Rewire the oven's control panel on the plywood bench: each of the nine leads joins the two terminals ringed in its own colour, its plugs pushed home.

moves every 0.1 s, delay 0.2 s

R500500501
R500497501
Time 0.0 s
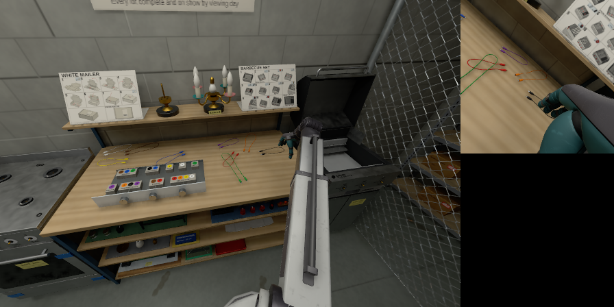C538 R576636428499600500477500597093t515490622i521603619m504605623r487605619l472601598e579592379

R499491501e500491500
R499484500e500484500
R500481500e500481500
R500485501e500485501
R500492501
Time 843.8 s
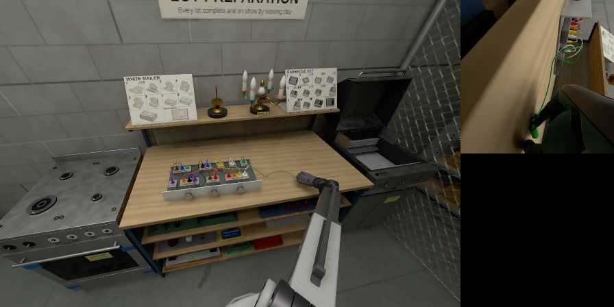C538 R624705439520556580404496527007t514529622i515566623m507536586r492531578l482532570e627668375

Rt501505500i500498500
Rt501505500i500497500
Ri501495499
Rt501504500
Rt501505500i500496500
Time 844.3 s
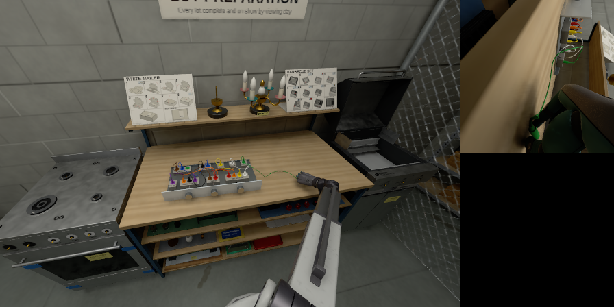C538 R624705439520556580404496528000t514535622i516563622m507536586r492531578l482532570e626668375

Rt501501499i499506501
Rt502508497i500499500m500500499r500500498l500500499
Rt503515495i502490498m500498496r500499496l501499496
hold
Rt502508498i501494499m500498496r500499496l502499496
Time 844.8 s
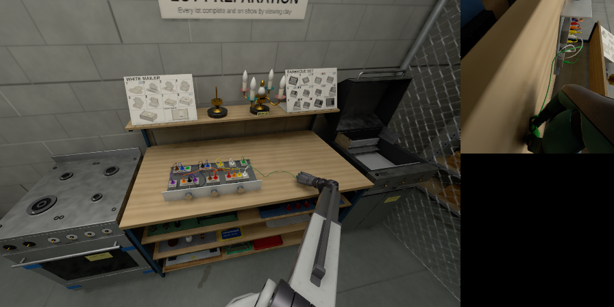C538 R624705439520556580404496528000t514538621i516563622m507536586r492531578l482532569e626668375

Rt501509498i500494499m500498496r500499496l501499496
Rm500498496r500499496
Rt502510497m500498496r500499496l501500497
R500499501i501493499m500498496r500499496l501500497
R499497501
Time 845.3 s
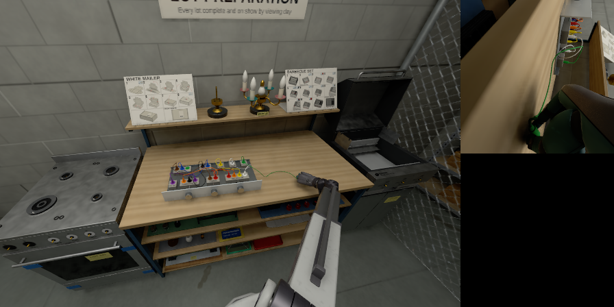C538 R624705439520556580404496528000t514539623i516561622m506535583r492530572l483530563e626668375

R499495501m500499496r500499496l500500498
R499493501m500499496r500500496
R500492501
R500492501m500499496
R499494500m501499496r500500497
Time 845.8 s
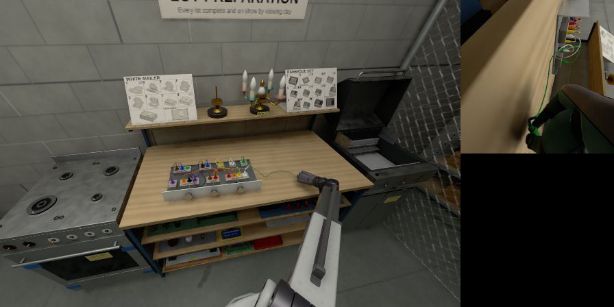C538 R624703440520556580404496528000t515539623i516561622m506534579r492529568l483530559e626666375

hold
Rm500500497
R500500501
R500499501
R498489502501500499500
R496474503503499498500
R491458505502500499500
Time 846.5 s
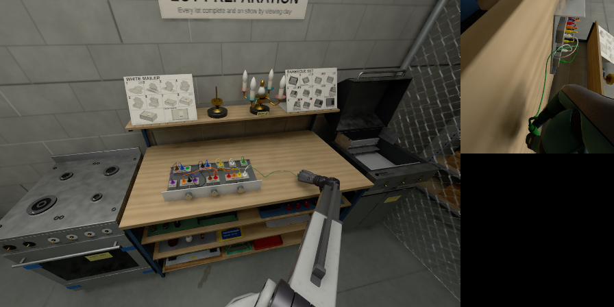C538 R624701440520556580404495528000t515539623i516561622m507533573r492529566l483530559e626664375

R485446509498503501500
R480442512494506505500t501511496i501492498
R478444514491509508500m500499499
R476447514489511510500t501513496i501490498m500499498r500500497l501501500
R473450513489512511500t502514495i502488497
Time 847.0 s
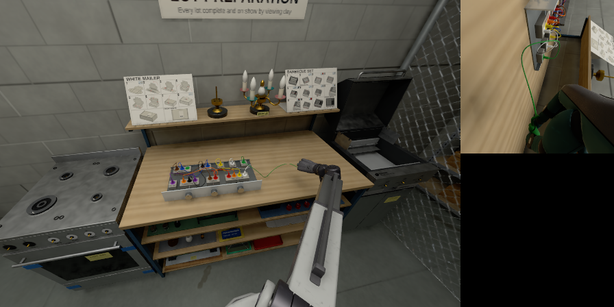C538 R617675444523560577406494533000t515540622i516562622m506533573r492529566l483530558e617638379

R468454512490512511500t501515494i502486496m500500498l500500499
R464456512491513511500t502516493i503484496
R462458512492514511500t502518492i503482495
R461459512492514512500t502516493i502484496m500500498r499500498
R460461511493515512500t502511496i501490498
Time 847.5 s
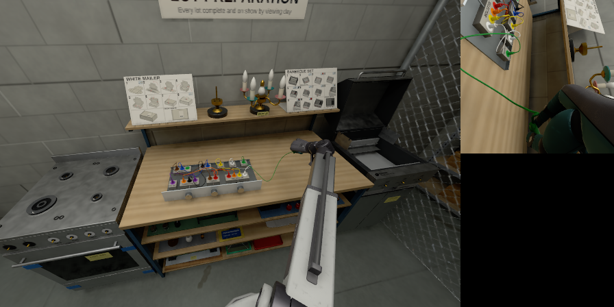C538 R601650450524578558418484555000t515541622i516563622m507533571r492529565l483531557e600612386

R459462510495515513500t501508497i501492499m500500499
R456466509495515513500t501509496i501492498m500500501r500501499l501500501
R454472508495516513500t501512495i501490498
R451477506496516514500t502514494i502488497m500499500
R448480505496515515500t502515494i502487497
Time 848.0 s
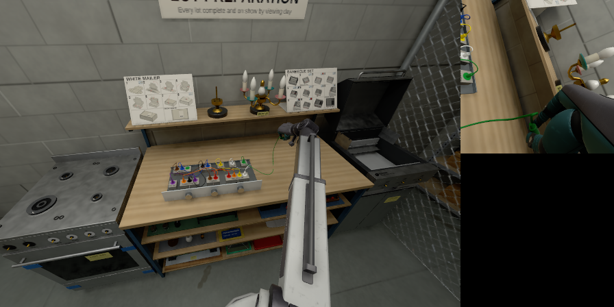C538 R581632454519588543439477575000t515540622i516562622m507533571r492529564l483531557e583597391

R447482504497515515500t502517493i502485496m500500499
R448483504498515515500t502518492i502483495l501500500
R447485504498515515500r500500498
R447486504499515515500
R447492502499515516500t503518492
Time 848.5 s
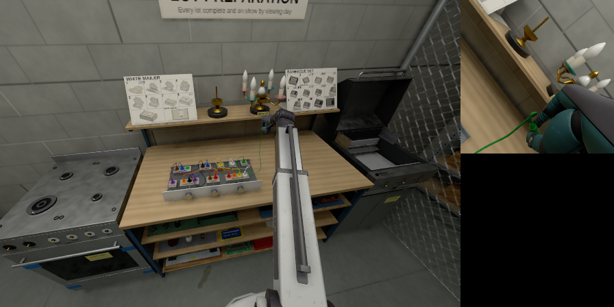C538 R553621456506594533470470591000t515541622i516562622m507533571r492529564l483531557e558588392

R447499501499515516500
R447506501498515516500
R448511500498515516500
R448514499499514516500
R447515498500514516500
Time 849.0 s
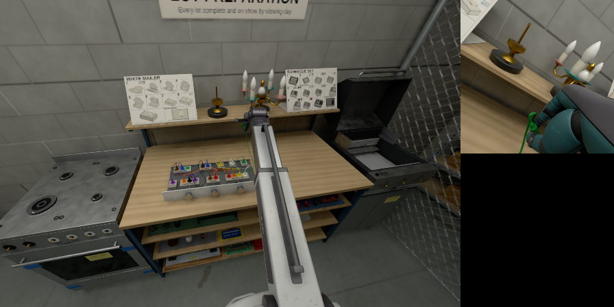C538 R521619457486594531509470595000t515541622i516562622m507533571r493529564l483531556e528588391

R447516498500514516500
R448517498500514516500
R449518498500513516500
R449520498501513516500
R451524498501513515500
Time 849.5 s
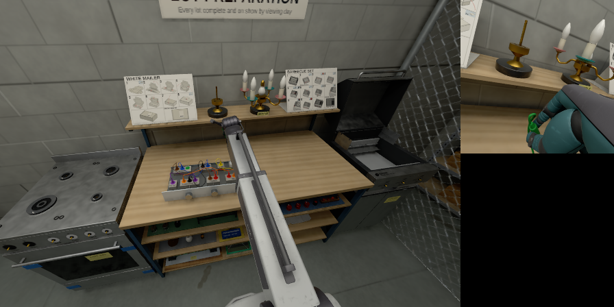C538 R494627457470588536538477590000t515541622i516562622m507533571r493529564l483531556e508595389

R452529497501512515500
R452533497501510514500
R450535496500507511500
R450538497498503507500t501513495i502487497m500500499
R452540498497499503500t501514494i502486496
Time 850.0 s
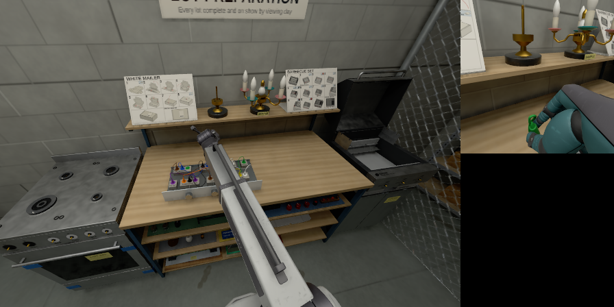C538 R464643455455577546563490577000t515541622i516562622m507533571r493529564l483531556e479613386

R457544499495497499500t502516493i503484496
R463548499494496497500t502518492i503483495
R472548500494496497500
R482545501495497497500
R491537501495499498500
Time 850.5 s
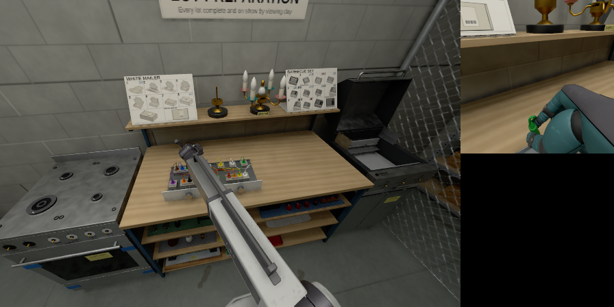C538 R442664454453579541562496578000t515541622i517562622m507533570r493529564l483531556e463627389

R498527501496500499500
R501515501498500499500t502516494i502485496
Rt502511496i501490498
Rt501508497i500492498r499500499
Rm500500501r499500500l501500502
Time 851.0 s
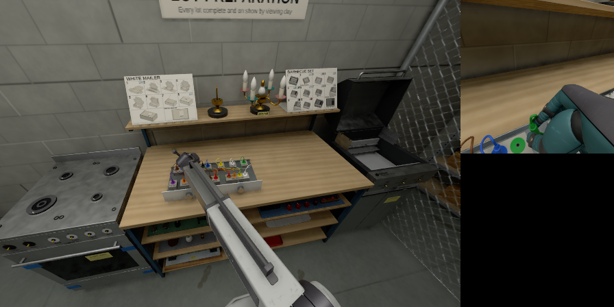C538 R437682454456583534560500580000t515541622i517563622m507533570r493529564l483531556e458639392

hold
Rm500500502
R502499500
R503499500
hold
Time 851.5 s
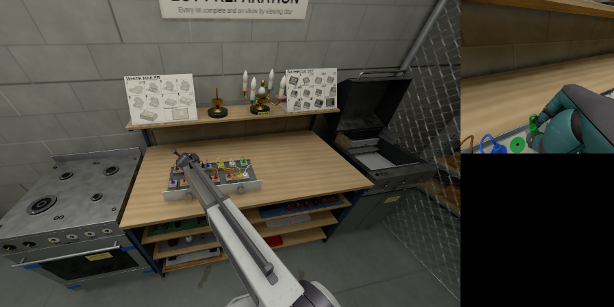C538 R437682454456583534560500580000t515540622i516562622m507533572r492529565l483530557e458639392

hold
hold
R505490503501500502500
R509478505503501504500
R514466506505501506500
R516458507506501508500
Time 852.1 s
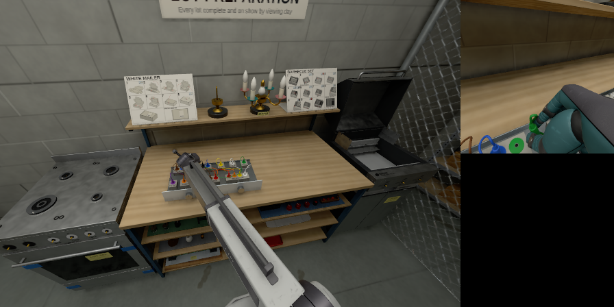C538 R438679455454582535560500580000t515540622i516562622m507533572r492529565l483530557e460636392

R516455508505502508500
R512453510505502507500
R507453511504501506500
R503453512504501505500
R499453513504501504500
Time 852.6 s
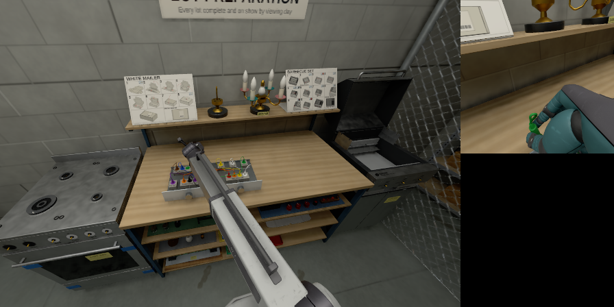C538 R444658458446573543562500578000t515540622i516562622m507533572r492529565l483530557e468624392

R494456514503501504500l500500502
R482471516503501504500t501510496i501491498
R470490518t502512496i502490498m500500499l501500501
R468513514t502513495i502488497r500500498l501501500
R472531507501500501500t502515494i502486497
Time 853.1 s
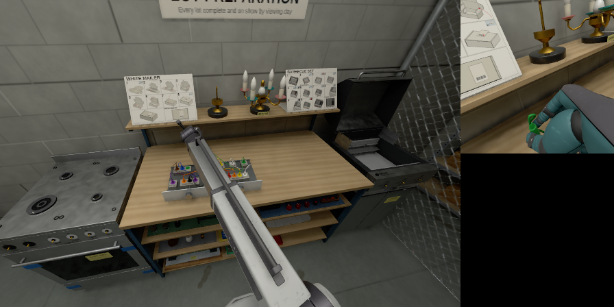C538 R441635466442566548564500577000t515540622i516562622m507533572r492529565l482530558e466607397

R481543500t502516493i502484496m500499499
R490547495500500500500t502514494i502486496l501500500
R496548490498500498500t501510496i501492498m500500498
R501546487496501495500t501509496m501500500l501500501
R508543483493501492500t501509497m500500501
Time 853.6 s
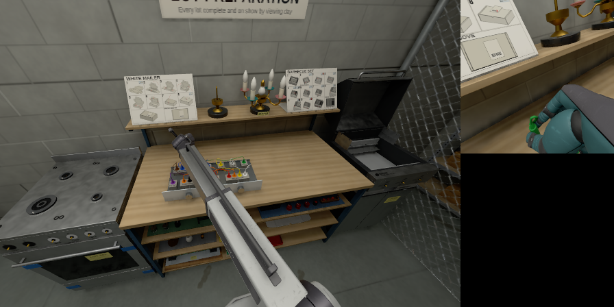C538 R428652468441565549564500577000t515540622i516562622m507533571r492529564l483531557e455622400

R513539480491501490500t501510496l501500502
R515534480491502491500
R514528482492502492500t501512496i502489498l501500501
R513521485494501493500t501513495i502487497m500500499
R511513490496500495500t501514494i502485496l501500500
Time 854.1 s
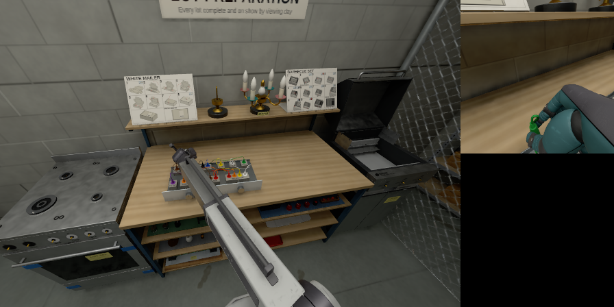C538 R433676458453578541566500575000t515541622i516563622m507533572r492529564l483531557e454637393

R507506495t502513495i502487497m500500498
Rt501509497i501492498m500500499
Rm500499500l501500501
Rm500500501
R500501501r499501500l501500502
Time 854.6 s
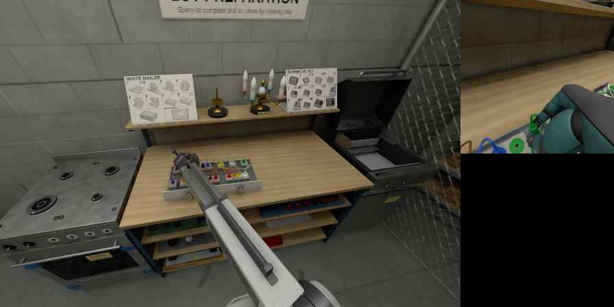C538 R437681454458583537566500575000t515541622i516563622m507533571r492529564l483531557e455639391

R498504503501500504500
R496507505503500508500
R495509506504500510500
R495509507503500510500
R495509507503500510500
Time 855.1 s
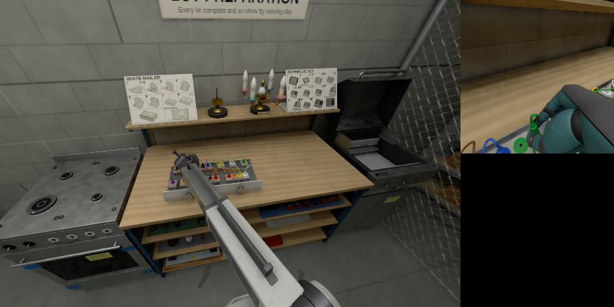C538 R435683455453580539566502575000t515541622i516563622m507533572r492530565l483530558e456641392

R495510506504500510500
R495510506504500510500
R495509506503500510500
R498508504502500506500
R500506502
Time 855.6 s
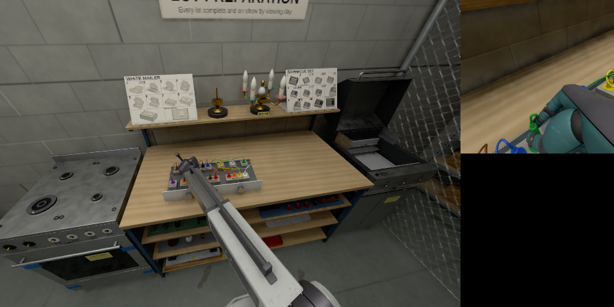C538 R431688458439565544565510575000t515541622i516563622m507533572r492530565l483530558e458651393

R501504501
R501503500
hold
hold
hold
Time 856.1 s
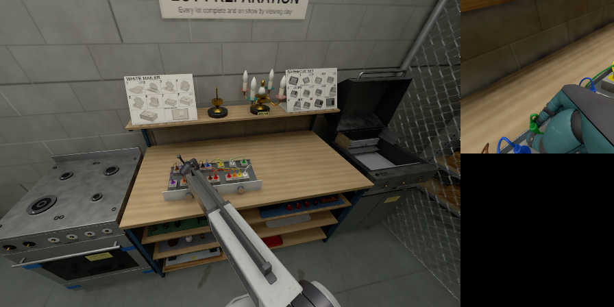C538 R430691459437563545565511575000t515541622i516563622m507533572r492530565l483530558e458654393

R501502500t501511496i501489498r500500498
R500505500501500501500t501511495i502488497m500499499l501500500
R500505500
R501504501l501500499
R501504501m500500499r500500498
R501504500
